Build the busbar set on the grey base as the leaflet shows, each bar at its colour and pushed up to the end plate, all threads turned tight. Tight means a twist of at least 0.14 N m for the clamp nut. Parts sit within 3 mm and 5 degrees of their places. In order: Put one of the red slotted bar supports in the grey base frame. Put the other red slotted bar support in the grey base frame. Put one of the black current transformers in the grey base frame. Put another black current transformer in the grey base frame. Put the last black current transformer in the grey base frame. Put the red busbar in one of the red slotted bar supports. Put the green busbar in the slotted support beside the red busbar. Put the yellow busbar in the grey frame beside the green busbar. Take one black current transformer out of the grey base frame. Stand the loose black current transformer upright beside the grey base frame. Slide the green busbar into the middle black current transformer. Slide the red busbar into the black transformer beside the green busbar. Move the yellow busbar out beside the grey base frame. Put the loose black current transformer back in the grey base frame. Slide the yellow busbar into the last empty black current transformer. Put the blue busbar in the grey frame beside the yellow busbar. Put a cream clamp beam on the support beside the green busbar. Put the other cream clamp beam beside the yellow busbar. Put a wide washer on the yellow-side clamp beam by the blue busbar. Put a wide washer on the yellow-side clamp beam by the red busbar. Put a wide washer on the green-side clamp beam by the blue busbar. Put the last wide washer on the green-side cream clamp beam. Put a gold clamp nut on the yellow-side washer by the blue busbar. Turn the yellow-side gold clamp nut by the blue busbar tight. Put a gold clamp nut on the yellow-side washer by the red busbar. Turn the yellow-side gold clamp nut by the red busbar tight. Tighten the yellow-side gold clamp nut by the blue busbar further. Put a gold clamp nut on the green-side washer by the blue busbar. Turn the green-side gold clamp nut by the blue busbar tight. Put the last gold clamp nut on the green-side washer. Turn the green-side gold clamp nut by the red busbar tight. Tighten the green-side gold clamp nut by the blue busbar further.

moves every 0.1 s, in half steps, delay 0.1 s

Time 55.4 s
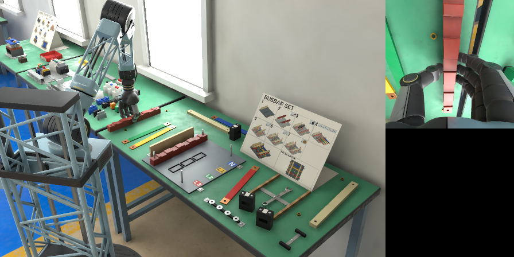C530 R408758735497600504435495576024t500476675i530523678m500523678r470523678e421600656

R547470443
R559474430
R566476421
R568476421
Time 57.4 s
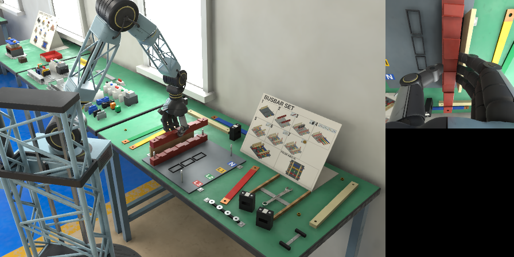C530 R476738655497600504435495576024t500476675i530523678m500523678r470523678e435581591

R566494417
R566496417
R566498415
R564498415e516512450
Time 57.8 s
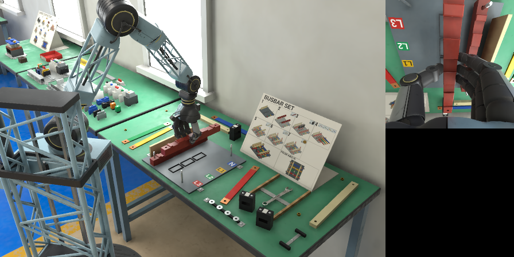C530 R490737637497600504435495576024t500476675i530523678m500523678r470523678e437582580

R560500420
R553504429
R536512451
R519518473
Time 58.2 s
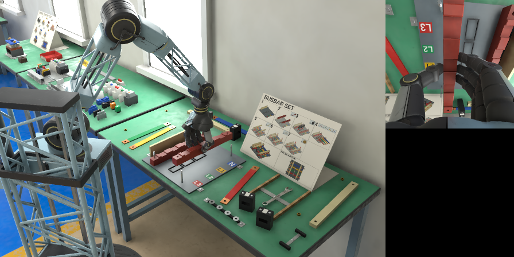C530 R503738619497600504435495576024t500476675i530523678m500523678r470523678e441585570

R509512489
hold
R498496500
hold
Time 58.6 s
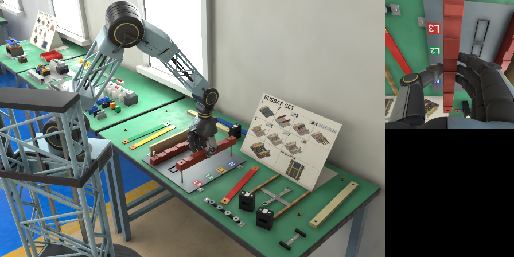C530 R506741616497600504435495576024t500476675i530523678m500523678r470523678e443587568

R500496502502500498500
hold
hold
hold
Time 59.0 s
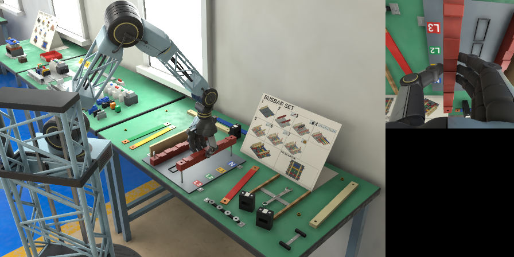C530 R506741616498600504435496576024t500476675i530523678m500523678r470523678e443587568

R498500500
R496504501502502498500
R496504501
R498502500502500498500
